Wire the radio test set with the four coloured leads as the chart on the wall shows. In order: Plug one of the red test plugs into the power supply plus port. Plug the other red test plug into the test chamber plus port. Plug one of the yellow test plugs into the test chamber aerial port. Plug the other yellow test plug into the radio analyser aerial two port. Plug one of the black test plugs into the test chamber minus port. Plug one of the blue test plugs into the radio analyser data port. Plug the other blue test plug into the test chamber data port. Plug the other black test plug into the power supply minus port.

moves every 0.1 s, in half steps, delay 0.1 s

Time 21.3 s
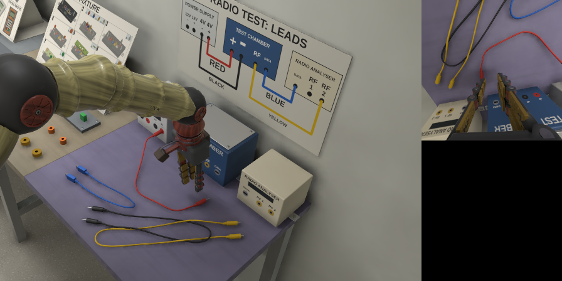C542 R509716448509599511441497580029e441596371

R510512476486502510500
R504508487492502506500
R499504496
hold
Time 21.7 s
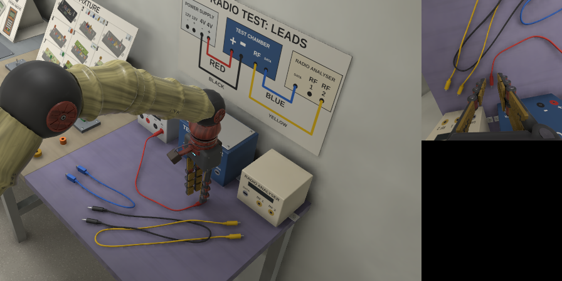C542 R511719443500600500442500582029e447600375

hold
hold
R501506498500500500492
R501516498
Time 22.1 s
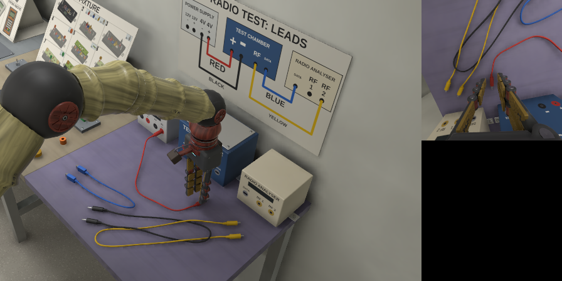C542 R511720442500600500443500582029e447601375

R501526496
R501528496
R501526498
R499520497
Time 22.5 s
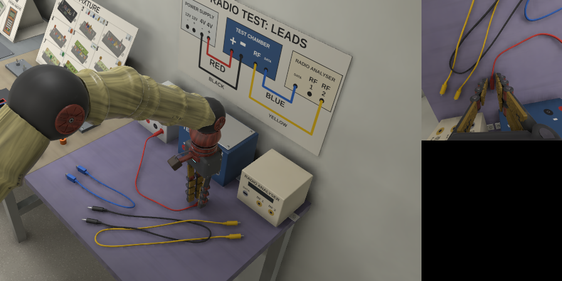C542 R512726442500600500443500582021e449603376

R499512497
R499506497
hold
R501500498500498500479
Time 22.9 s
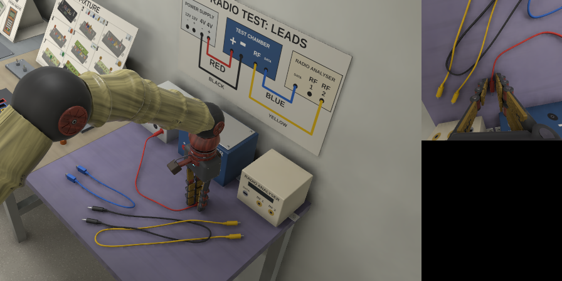C542 R511728442500600500443500582021e449604377

hold
hold
hold
hold
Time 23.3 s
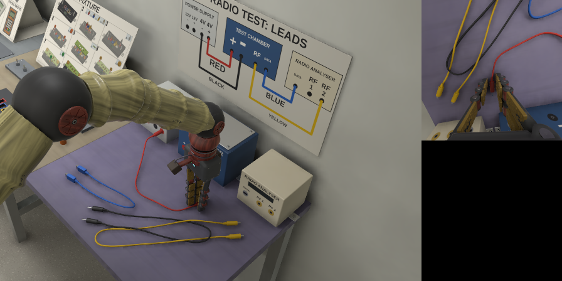C542 R511728442500600499442500581018e449604377

hold
hold
hold
hold
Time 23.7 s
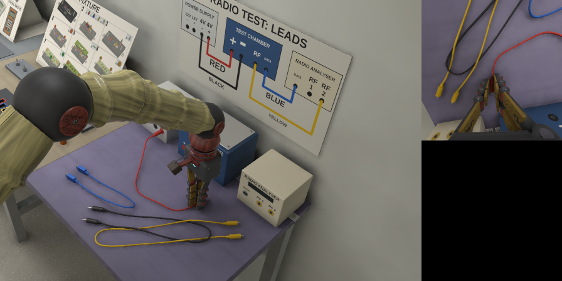C542 R512729442500600499442500581010e449604378

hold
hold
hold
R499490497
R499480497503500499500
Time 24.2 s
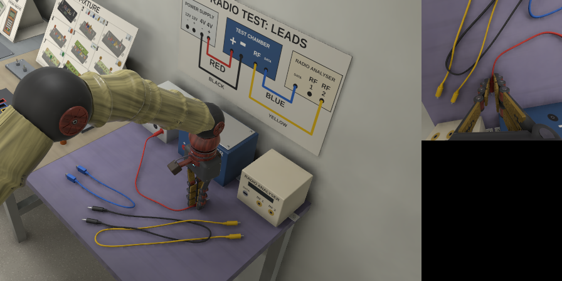C542 R512729443500600500442500581009e449604377

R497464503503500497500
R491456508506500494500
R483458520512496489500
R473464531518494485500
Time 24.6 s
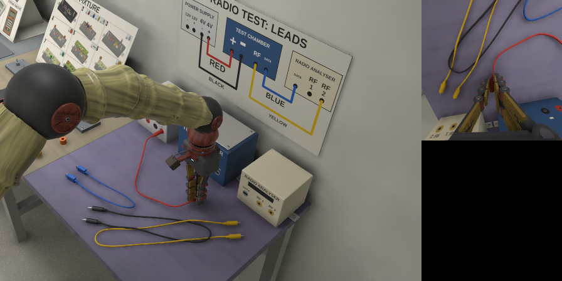C542 R511723444502600502442500581011e446601375

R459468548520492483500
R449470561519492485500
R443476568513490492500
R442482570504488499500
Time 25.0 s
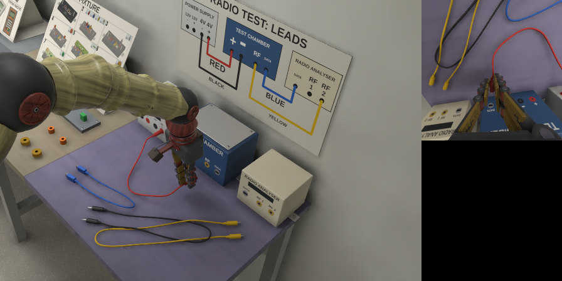C542 R503717453513598515438496578011e437595372

R443492568494488506500
R444496564486490512500
R453500554480492517500
R468506542480494517500
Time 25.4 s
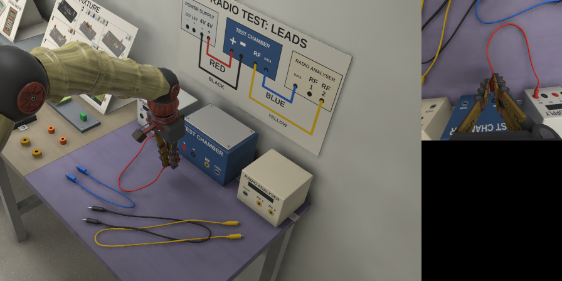C542 R491715468509599512432497573010e435598380

R488514532484496512500
R501516523489498507500
R508512515
R508508509
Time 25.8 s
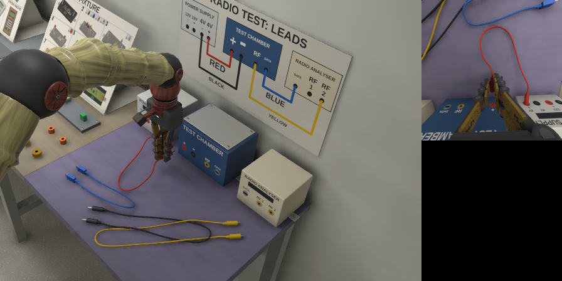C542 R487718476501600500430501571009e438606392

R506502502
R503498499
hold
hold
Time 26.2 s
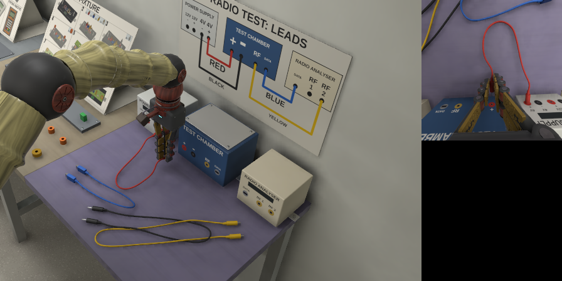C542 R488720477500600500430500571009e439608393

R506498502500498500500
R513498506
R518498510502496501500
R521496513
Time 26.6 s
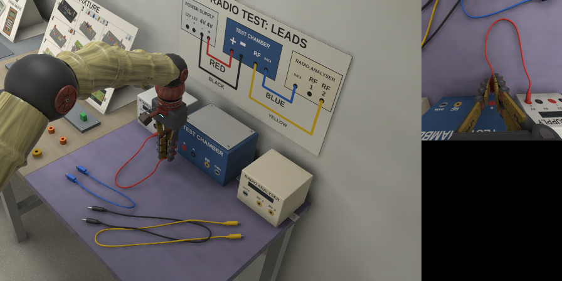C542 R490720478500600500429500570009e440609394

R519494512
R513496511
R510496509
R510496507
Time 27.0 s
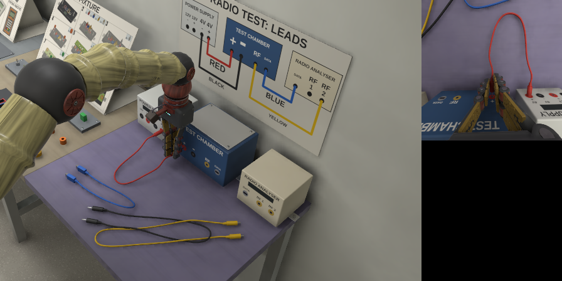C542 R494720482500600500428500569009e443612396

R512498508
R513496511
R513496512
R512496510
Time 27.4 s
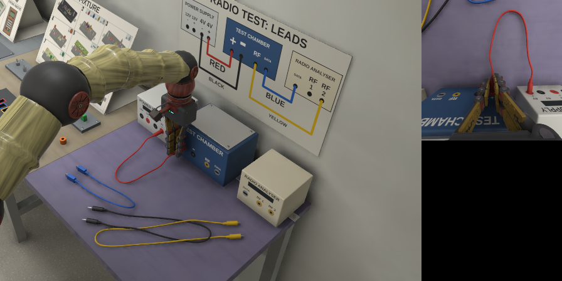C542 R495720483499600500428500569009e444615398

hold
hold
R502496501
R497496495
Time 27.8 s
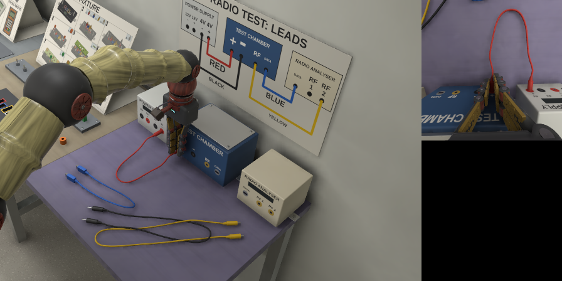C542 R496720484499600500428500569009e445616399

R496496492
hold
hold
R497494495498500499510
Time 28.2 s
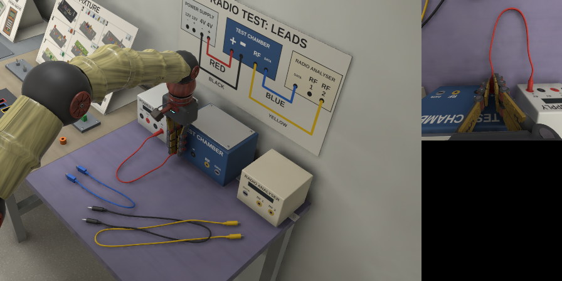C542 R496720484500600501428500569009e444615398

R499494496500500500509
hold
hold
hold
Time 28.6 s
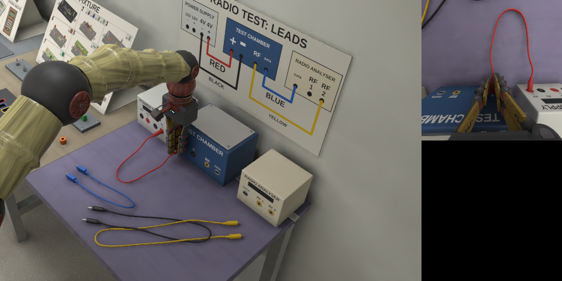C542 R496720484500600501428500569019e444614398

hold
hold
R499496497
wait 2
R499488496
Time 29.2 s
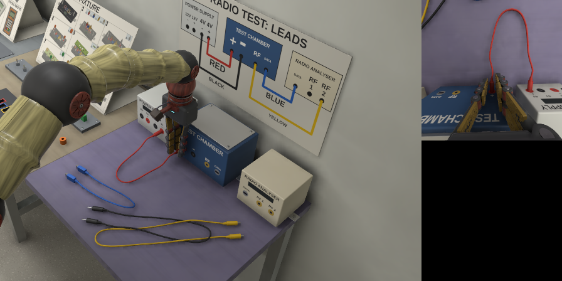C542 R496720484500600501428500569019e444615398

R498478493
R499468489503502497500
R502466482508504494500
R510472474516506490500
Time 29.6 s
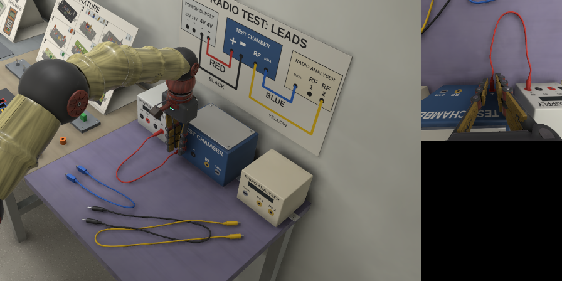C542 R496717483501600501428500570019e443612397

R520480464523510488500
R527488454526514485500
R534490448526518483510
R537492443526520485500
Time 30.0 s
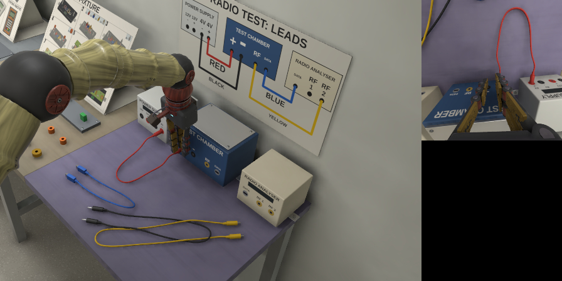C542 R500713477510598515433495574019e439603385

R541492438523522486500
R547494427518524489500
R552498418515526492500
R554502410508528501500
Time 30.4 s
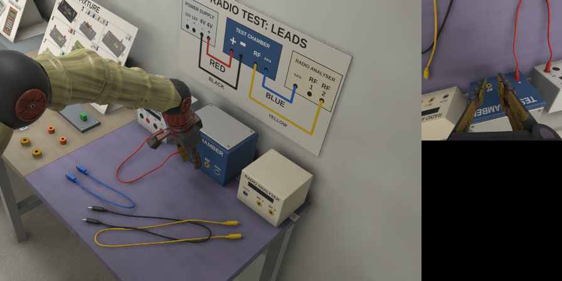C542 R508712464523593529444488582029e436595372

R555504408500530506500
R553506414492528512500
R546510420486526517500
R542510429483524520500
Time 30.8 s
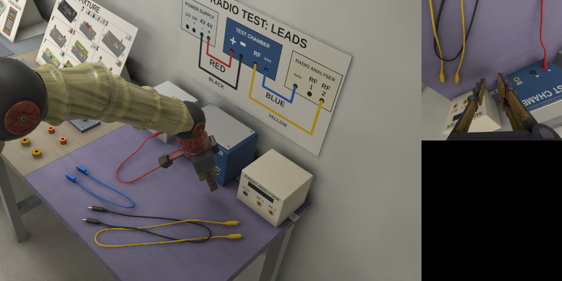C542 R519714446525593526462485591029e439594365

R538510434483522522500
R533508441480518523500
R527510448479516525500
R521510461483512522500
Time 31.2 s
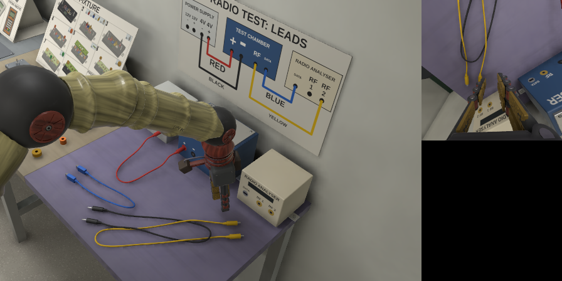C542 R527716433513598512479491597029e447597365

R514514469486510519500
R508512482490506512500
R504510489
R501502496497500501500
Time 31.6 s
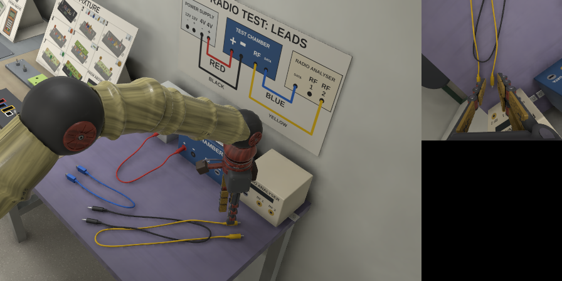C542 R531720426500600501487499599029e456602368

R499498497
hold
hold
hold
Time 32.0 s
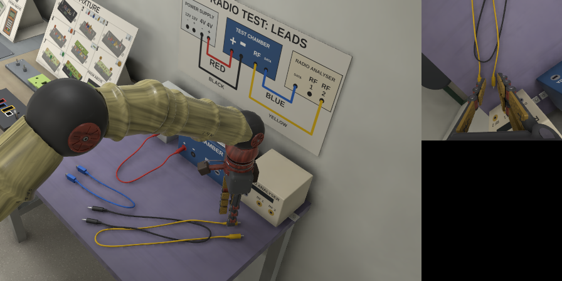C542 R531720426500600500487500599029e456603369

hold
R498496499
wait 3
R500504500500502500492
R499514502500504500500
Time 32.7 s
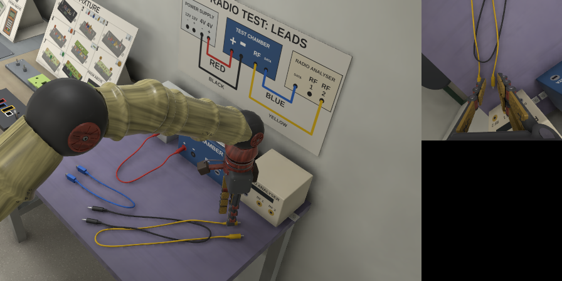C542 R531720426500600500487500599029e456603369

R499524504500504500500
R499528502501504498500
R498526499
R497520497502502501500
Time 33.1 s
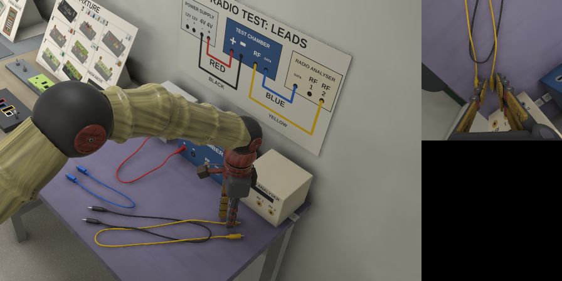C542 R531726427500600499490501600021e458605371

R498512499
R501506498
hold
R499500497500500500479
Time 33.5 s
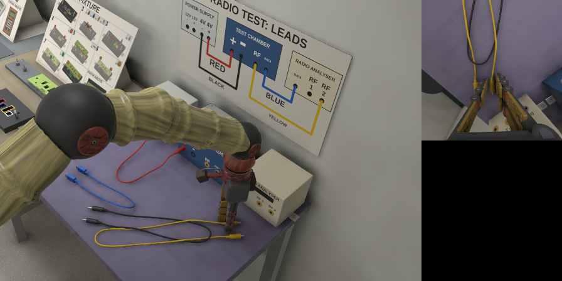C542 R531728427500600500491500600021e459606371

hold
hold
hold
hold
hold
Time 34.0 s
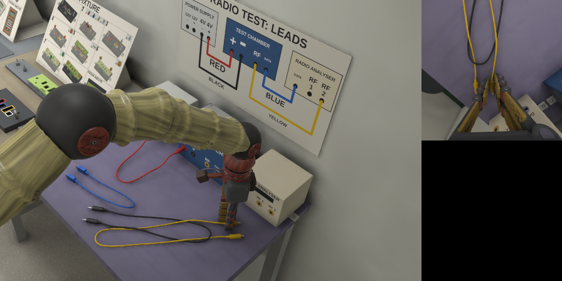C542 R531729427500600500491500600011e459606371

hold
hold
hold
hold
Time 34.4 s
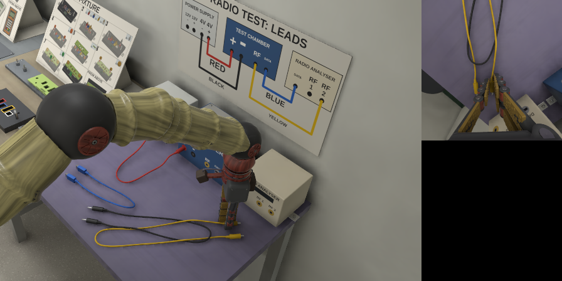C542 R531729427500600500491500600010e459606371

R499490497
R498480499
R497466503503498497500
R494458506504494493500
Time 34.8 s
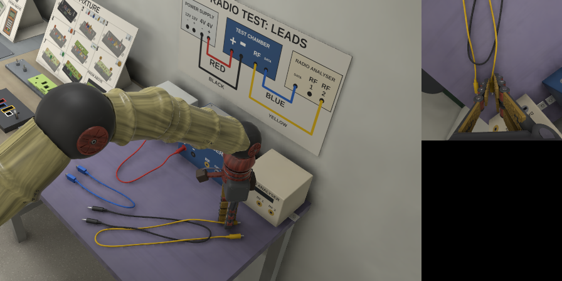C542 R531727427500600500491500600010e458606371

R485460514508490488500
R478468522511484485500
R471474533512480481500
R464476539512476481500
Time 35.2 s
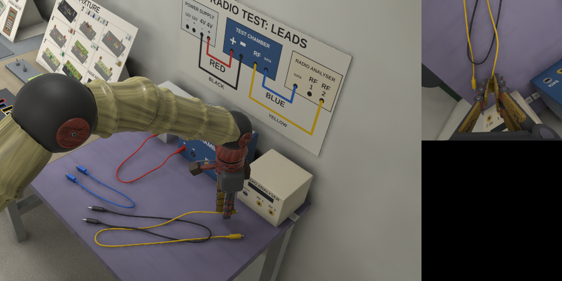C542 R528720430507600506483496599010e452600368

R459478542512472483500
R458480545509470486500
R455482549505470491500
R453488550499468497500
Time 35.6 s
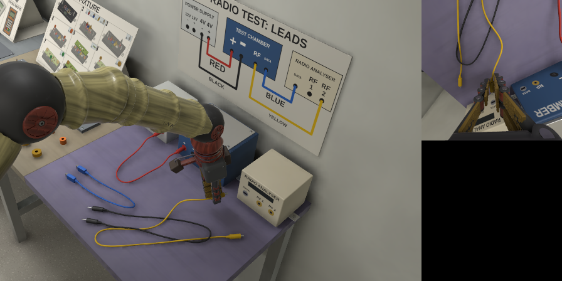C542 R520716439518597516464492593010e442595366

R453492548493468502500
R456494545489470507500
R459498542486472510500
R463500538483474513500
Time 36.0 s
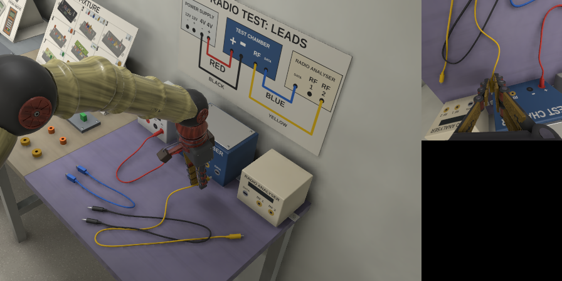C542 R511715450514598515444495583010e440596371

R469504532481478513500
R476506528483482513500
R491512522488488511500
R503514522494492506500
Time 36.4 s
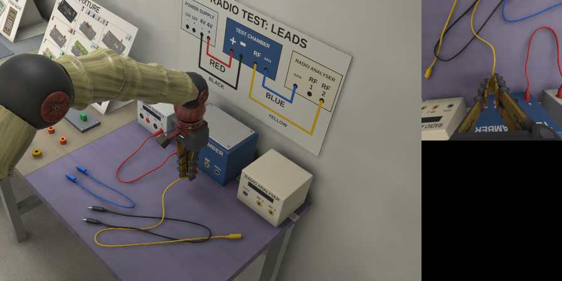C542 R504716457503600503432500573010e443601380

R508514515497496503500
R508510509
hold
R503498499
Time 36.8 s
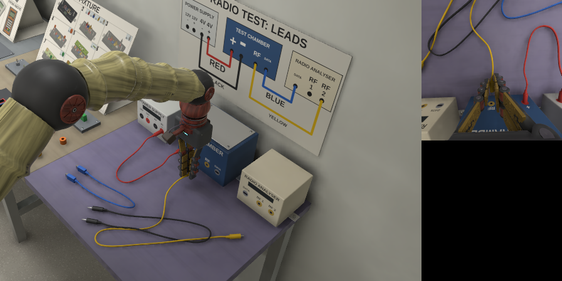C542 R505720461500600500429500571010e446606385

hold
hold
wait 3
R501496496
hold
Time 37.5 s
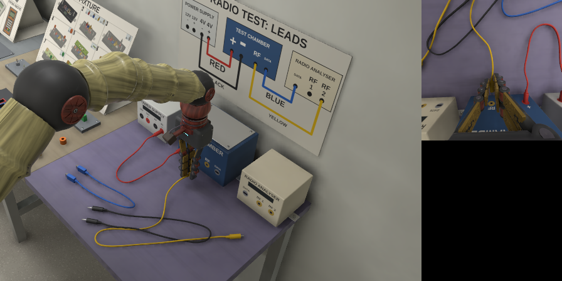C542 R506720462500600500429500571010e447606385

hold
hold
R504496501
R509496505500498500500
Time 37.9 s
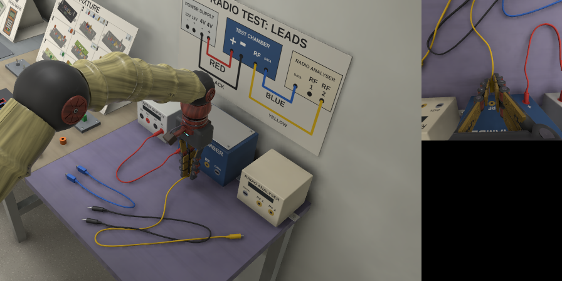C542 R506720462500600500429500571010e447607386

R516498509
R519498512500498500500
R517498512500498500500
R513496511
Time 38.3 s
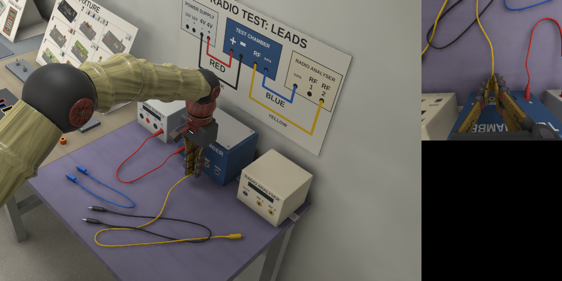C542 R510720464500600500428500570010e449609388

R510496507
R510494507
R510498507
R512498510
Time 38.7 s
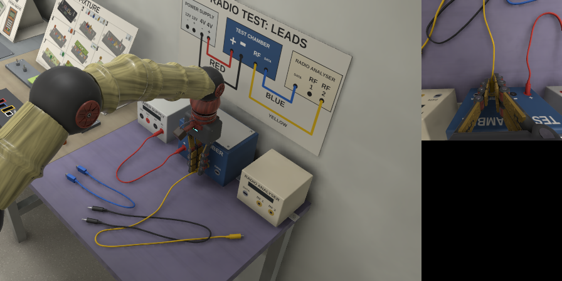C542 R511720466500600499428500570010e451611389

R512498510
R512498510
R512498508
R508496507
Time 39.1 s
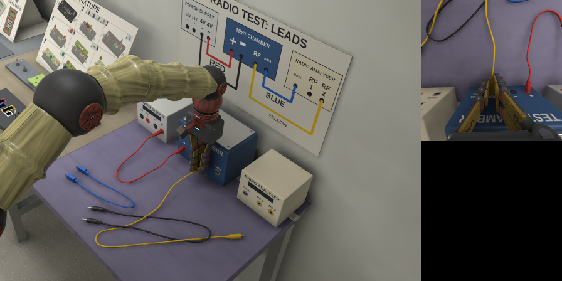C542 R513720467499600499428500570010e452613391

R501496498
R497496495
R496496494503500499500
hold
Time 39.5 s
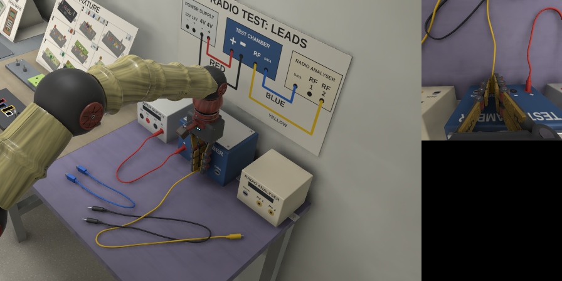C542 R513720468500600500428500569010e452613390

hold
R497494495500500500510
R499494497500500500509
hold
hold
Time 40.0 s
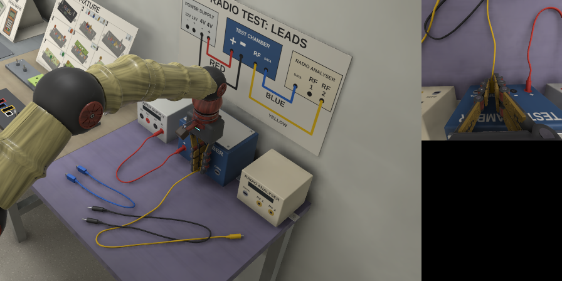C542 R513720468500600500428500569011e451612390

hold
hold
hold
hold
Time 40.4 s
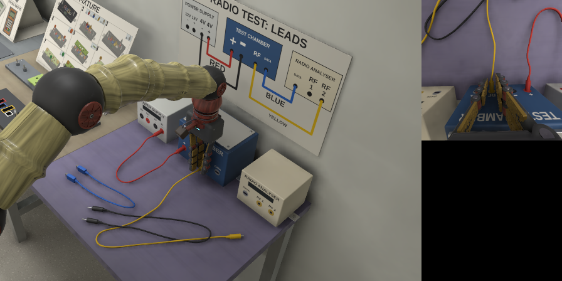C542 R513720468500600500428500569019e451612390

R499488496
R498478493
R498468487503502497500
R500466481508504494500
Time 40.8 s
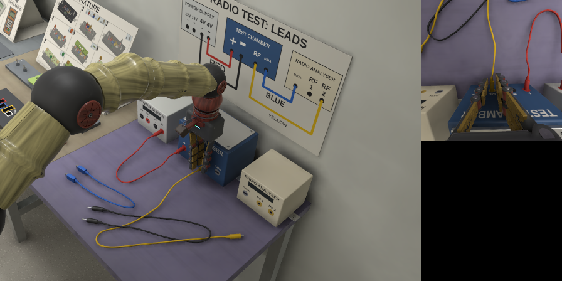C542 R513718467500600500428500569019e451611389

R507470473514508490500
R514480463519514487500
R519488454522518484500
R523492447522520484510
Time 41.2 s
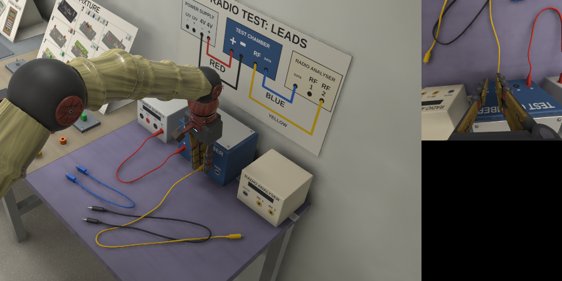C542 R514713461509599511434498575019e446603381

R526494439519524485500
R529496429516526488500
R531498424513528494500
R533500418509530499500
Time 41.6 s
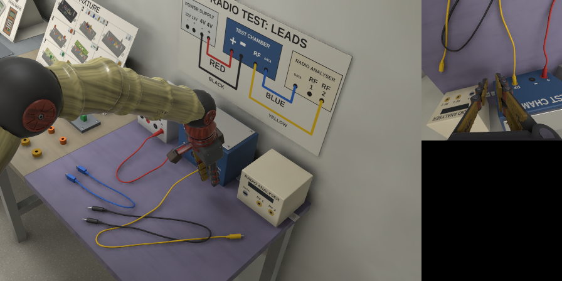C542 R520713448521595521447493584020e441596369

R533504418503532505500
R532506420496530511500
R530506428491528516500
R526508433488524519500
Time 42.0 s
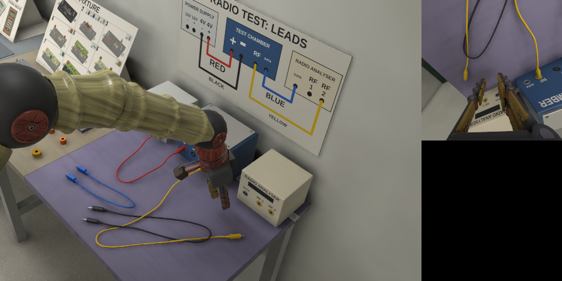C542 R527714432521596518467490594029e442594362

R522508438484522522500
R518510445482520524500
R514510456485516520500
R510514468486512517500
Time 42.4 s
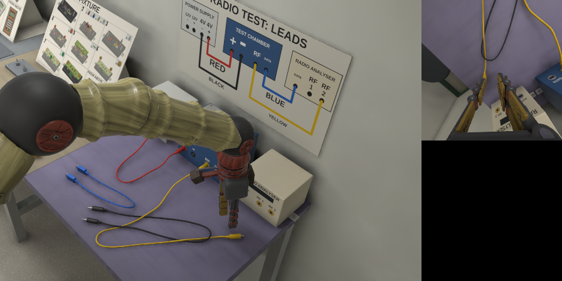C542 R531717420507600505483496598029e450596362

R506512481493508510500
R501510490496504505500
hold
hold
